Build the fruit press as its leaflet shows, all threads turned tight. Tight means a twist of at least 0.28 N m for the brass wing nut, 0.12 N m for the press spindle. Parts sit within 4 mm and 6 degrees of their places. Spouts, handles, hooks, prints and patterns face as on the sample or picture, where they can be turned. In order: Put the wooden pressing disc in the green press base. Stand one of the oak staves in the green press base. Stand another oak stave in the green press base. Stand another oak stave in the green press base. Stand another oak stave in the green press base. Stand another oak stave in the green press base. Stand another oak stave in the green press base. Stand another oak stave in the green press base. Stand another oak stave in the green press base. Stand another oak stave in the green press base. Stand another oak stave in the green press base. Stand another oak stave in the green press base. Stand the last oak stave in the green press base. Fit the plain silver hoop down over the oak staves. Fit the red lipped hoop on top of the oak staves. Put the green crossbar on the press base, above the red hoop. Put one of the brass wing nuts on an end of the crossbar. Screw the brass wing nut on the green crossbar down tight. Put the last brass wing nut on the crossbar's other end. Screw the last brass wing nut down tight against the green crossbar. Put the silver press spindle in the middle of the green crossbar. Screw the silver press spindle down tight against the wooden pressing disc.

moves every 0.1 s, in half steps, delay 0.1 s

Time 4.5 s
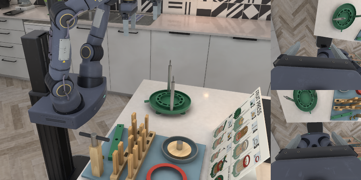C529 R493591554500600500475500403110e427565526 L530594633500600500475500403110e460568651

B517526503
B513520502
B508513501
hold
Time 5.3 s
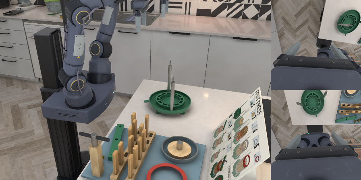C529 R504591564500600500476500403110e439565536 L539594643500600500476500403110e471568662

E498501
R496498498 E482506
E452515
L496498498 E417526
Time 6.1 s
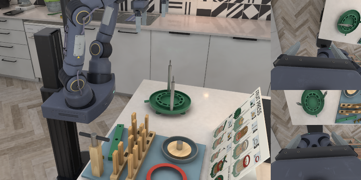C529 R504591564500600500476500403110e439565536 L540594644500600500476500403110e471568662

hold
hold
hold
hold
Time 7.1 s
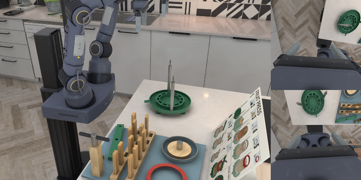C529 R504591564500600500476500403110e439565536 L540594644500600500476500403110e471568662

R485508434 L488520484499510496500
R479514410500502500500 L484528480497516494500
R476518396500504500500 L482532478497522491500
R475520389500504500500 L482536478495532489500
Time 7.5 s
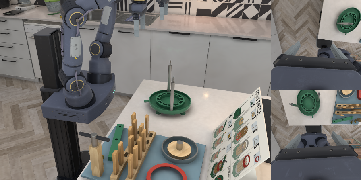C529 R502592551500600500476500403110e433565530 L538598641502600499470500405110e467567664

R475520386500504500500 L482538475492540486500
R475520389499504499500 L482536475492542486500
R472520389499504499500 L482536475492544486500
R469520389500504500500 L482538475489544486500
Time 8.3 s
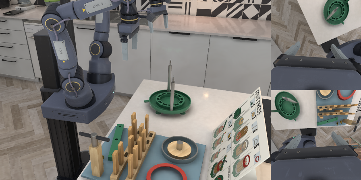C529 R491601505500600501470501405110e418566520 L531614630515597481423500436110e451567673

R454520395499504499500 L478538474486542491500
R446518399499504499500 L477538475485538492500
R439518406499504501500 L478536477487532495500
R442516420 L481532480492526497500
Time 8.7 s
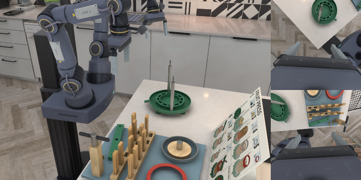C529 R482606484500600501467501405110e415567520 L527622625513593467408500461110e448567675

R450514435 L484530483494518497500
R463512455 L488524487496510498500
R478510474 L490518493
R490504490 L494510497
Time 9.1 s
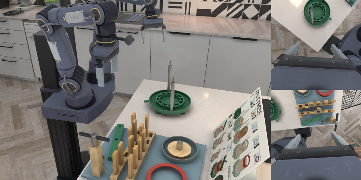C529 R472609470500600500466500406110e414567519 L524629621510591461403500474110e447567675

R496500498
hold
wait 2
L497498503
R496498504
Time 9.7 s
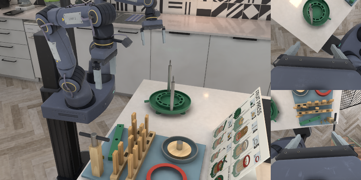C529 R471610468500600500466500406110e414567519 L524630620510591461403500475110e447567675

L497498503
hold
hold
R504500502500502500460
R511506500500502500460
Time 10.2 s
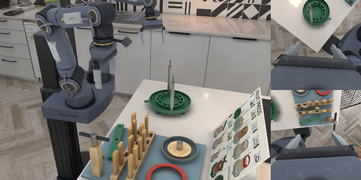C529 R471609468500600500466500406110e414567519 L524630620510591461403500475110e447567675

R527520499500500500460
R542536501500498500460
R561552500500498500460
R572564501499498499467e561502498
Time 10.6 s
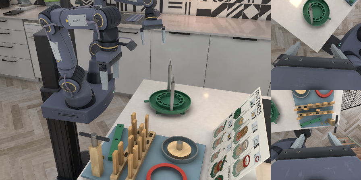C529 R476614468499600500466500406076e418567519 L524630620510591461403500475110e447567675

R579570500500496497500
R583572501
R579572500500496500500
R581572501499496499500
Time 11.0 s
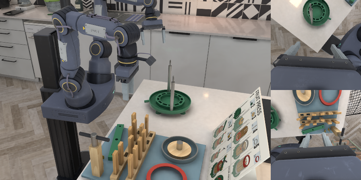C529 R492628468500600500468500405043e432568518 L524630620510591461403500475110e447567675

R582572500499496499500
R579570500499496499500
R581570501500496500500
R581570501499496499500
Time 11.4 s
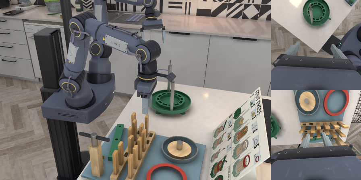C529 R509643468499600500471500404043e448574516 L524630620510591461403500475110e447567675

R582572500500496497500
R581570501500496497500
R579570500500496500500
R578570501500496500500
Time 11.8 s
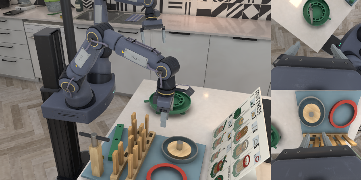C529 R527658468500600500474500404043e464584513 L524630620510591461403500475110e447567676

R564568500
R547562500
R524544499 L496498501
R508530500499498499500
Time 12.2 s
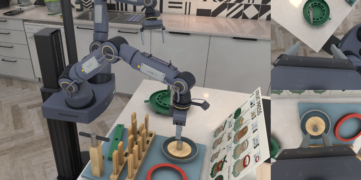C529 R540672468499600501475500403043e477597510 L524630620510591461403500475110e447567676

R501512501
hold
R499498501
R497498500
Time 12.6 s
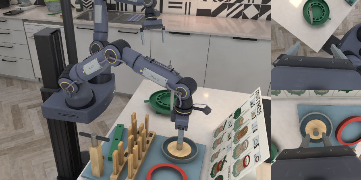C529 R542677468500600500476500403043e478599510 L524630620510591461403500475110e446567676

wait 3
R497498500
hold
hold
R497502500
R497508500
R496520501
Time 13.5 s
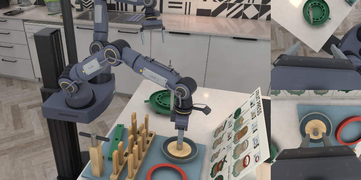C529 R542677467500600500476500403043e478599510 L524630620510591461403500475110e447567676

R494528503
R496534501
R497532500
R499524501
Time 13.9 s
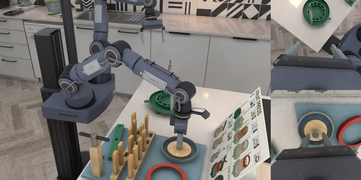C529 R541682467500600500476500403043e479600509 L524630620510591461403500475110e447567676

R499514501
R497506503
hold
R499498501
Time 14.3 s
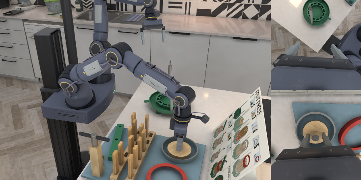C529 R541686467500600500476500403043e480601509 L524630620510591461403500475110e447567676

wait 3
R499498501500500500460
R499500501500500500460
R499500501500500500460
hold
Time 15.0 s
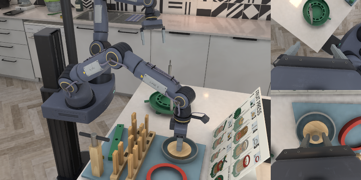C529 R541686468500600500476500403043e480602509 L524630620510591461403500475110e447567676

R497498500500500500464
hold
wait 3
R499494501
R499486501
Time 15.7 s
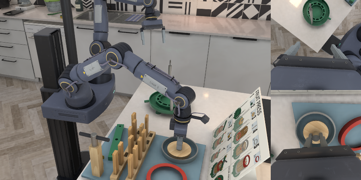C529 R541686467500600500476500403024e480602509 L524630620510591461403500475110e447567676

R499474501
R497456503
R500440506
R505432520
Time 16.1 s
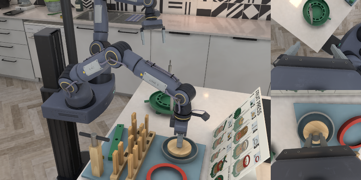C529 R541682468500600500476500403024e479600509 L524630620510591461403500475110e447567676

R512434539
R519446561
R526460574
R531476589
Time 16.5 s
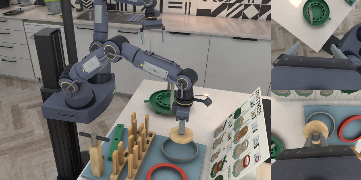C529 R544669474500600500476500403024e477595514 L524630620510591461403500475110e447567676

R531486594
R534492603
R534494606e518496554
R534498606501500499500
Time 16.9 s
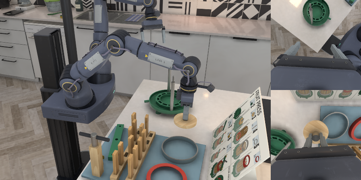C529 R551666494500600500476500403024e479592523 L524630620510591461403500475110e447567676

R531498606
R528498608
R525496608
R519496608
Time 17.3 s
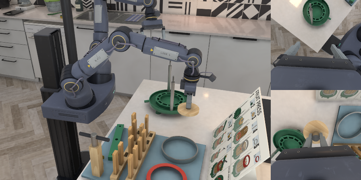C529 R558666516500600500476500403024e483592533 L524630620510591461403500475110e447568676

R515498609
R507498612
R498498609
R480502596
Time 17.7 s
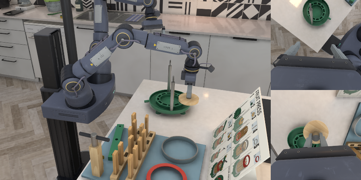C529 R561666538500600500476500403024e484592544 L524630621510591461403500475110e447568676

R464508581
R447514561
R437518541
R436522522
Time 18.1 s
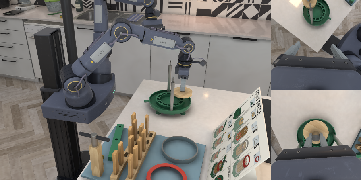C529 R555668556500600500476500403024e480587551 L524630621510591461403500475110e447568676

R442522511e467472509
R452518504
R466510502
hold
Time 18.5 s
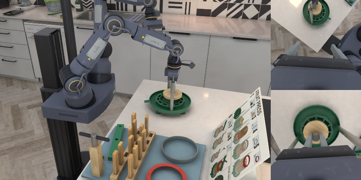C529 R544672559500600500476500403024e472581553 L524630621510591461403500475110e447567676

R493498498
hold
hold
R499504499
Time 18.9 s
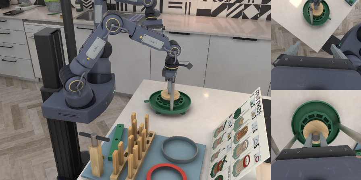C529 R542673559500600500476500403024e471580553 L524630621510591461403500475110e447567676

R499512499
R496520498
R496526498
R497526500
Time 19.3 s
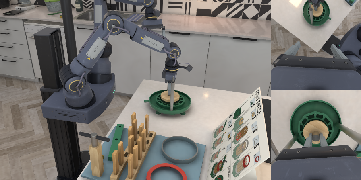C529 R542676559500600500476500403024e472581553 L524630621510591461403500475110e447567676

R497524500
R497518500
R499514499
hold
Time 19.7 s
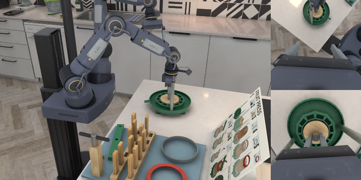C529 R542681559500600500476500403024e474582553 L524630621510591461403500475110e447567676

hold
R497498500
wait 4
R499500499
hold
hold
R499498499500500500511
hold
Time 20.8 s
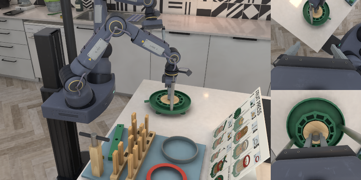C529 R542682559500600500476500403024e475583554 L524630621510591461403500475110e447567676

hold
hold
hold
hold
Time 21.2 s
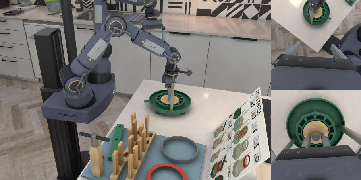C529 R542682559500600500476500403035e475583554 L524630621510591461403500475110e447567676

R497498500
R497494500
R497488500
R499478499
R497456497
R496436498
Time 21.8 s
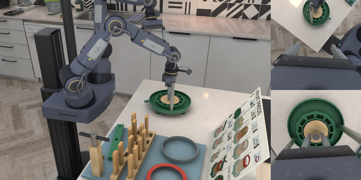C529 R542680559500600500476500403035e474582553 L524630621510591461403500475110e447567676

R494422497
R492418494
R485418487
R475422479
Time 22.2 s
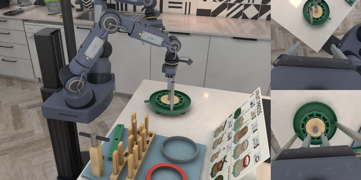C529 R541665558500600500476500403035e468577552 L524630621510591461403500475110e447567676

R461442468
R450466456
R440486439500502500500
R436496420
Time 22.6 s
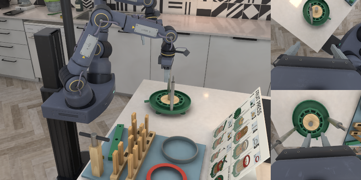C529 R534653552500600500476500403035e459572547 L524630621510591461403500475110e447567676

R438500405
R444500396
R452500394
R458500391
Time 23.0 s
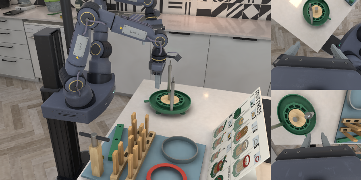C529 R522653534500600500475501403035e448568537 L524630621510591461403500475110e447567676

R464500391
R465498390499502501500e487502474
R468498390e494504479
R471500396
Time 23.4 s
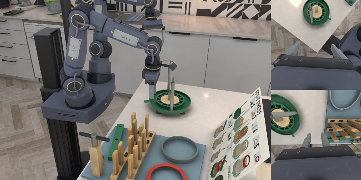C529 R515653511500600500475500403035e443567529 L524630620510591461403500475110e447567676

R472508406
R478516424
R486522456
R493524481
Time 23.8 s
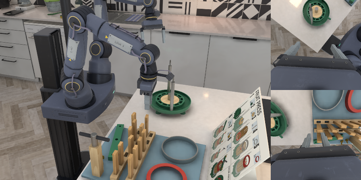C529 R509655492500600500474500403035e443569524 L524630620510591461403500475110e447568676

R497514497
hold
hold
hold
hold
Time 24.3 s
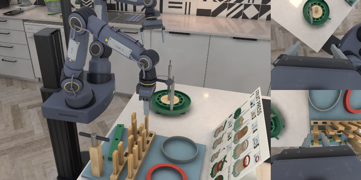C529 R509658490500600500474500403035e445570524 L524630620510591461403500475110e447568676

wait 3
R499506501
R499514501
R499528501500502500500
R499534501
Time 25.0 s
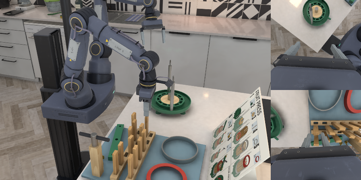C529 R509660490500600500474500403035e445570524 L524630620510591461403500475110e447568676

R499530501
R499522501
hold
hold
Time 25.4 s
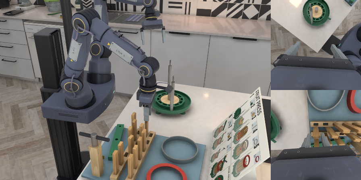C529 R509666490499600500473500404035e448571523 L524630620510591461403500475110e447568676

R497498500
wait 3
R499500501500500500465
hold
hold
R497500500
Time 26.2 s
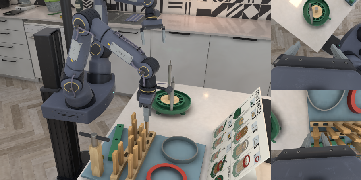C529 R509666490499600500473500404033e448571523 L524630620510591461403500475110e447568676

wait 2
R499498501
R499496501
R499488501
R497476500
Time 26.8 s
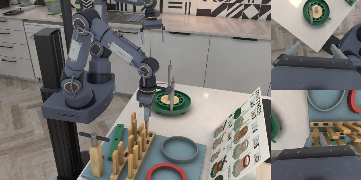C529 R509666490499600500473500404023e448571523 L524630620510591461403500475110e447568676

R498466504
R501462510
R507466534500504500500
R515472557500510500500
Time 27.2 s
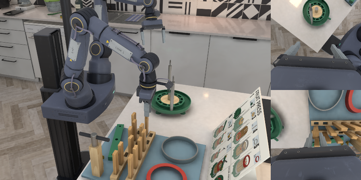C529 R509660491500600500473500404023e446570524 L524630620510591461403500475110e447568676

R523480583500524500500
R527484598500540500500
R528486608500552500500
R529486610501556499500e513494551
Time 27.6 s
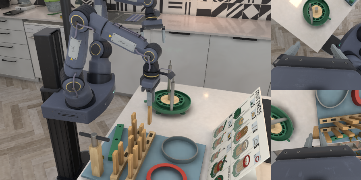C529 R514656506500600500458499409023e445568529 L524630620510591461403500475110e447568676

R531486608501558499500
R529486604500558500500
R529486604500558500500
R529486607501558499500
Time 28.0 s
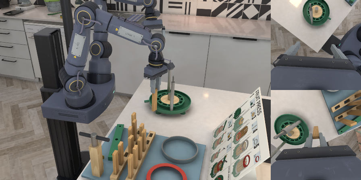C529 R520653528500600500426499433023e448567540 L524630621510591461403500475110e447568676

R529486607501558499500
R529486607500558500500
R528486606500558500500
R531488603501556499500
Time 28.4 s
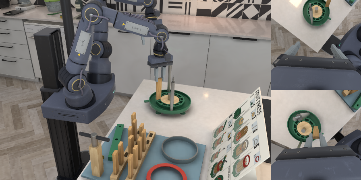C529 R527651550499600500405499468023e452569552 L524630621510591461403500475110e447568676

R533496590501544499500
R537502578501532499500
R544512555500520500500
R543520531
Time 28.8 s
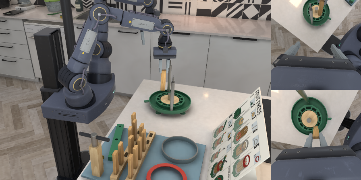C529 R534650570500600500400500500023e458573565 L524630621510591461403500475110e447568676

R536522512
R524516499501500499500
R510508496
hold
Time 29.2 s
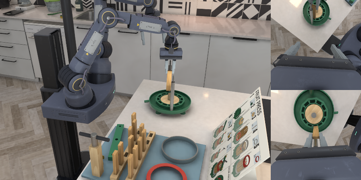C529 R542654574499600500400499504023e466579568 L524630621510591461403500475110e447568676

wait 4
R497498497
hold
R497498497
hold
hold
R499504499
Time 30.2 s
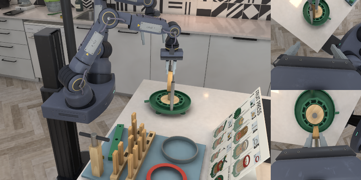C529 R542654573500600500400500504023e466579568 L524630621510591461403500475110e447568676

R499510499
R499518499
R499522499
R497524500
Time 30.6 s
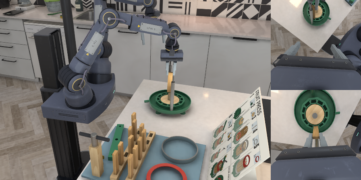C529 R543656573500600500400500504023e467579568 L524630621510591461403500475110e447568676

R497524500
R497518500
R499512499
R497506497
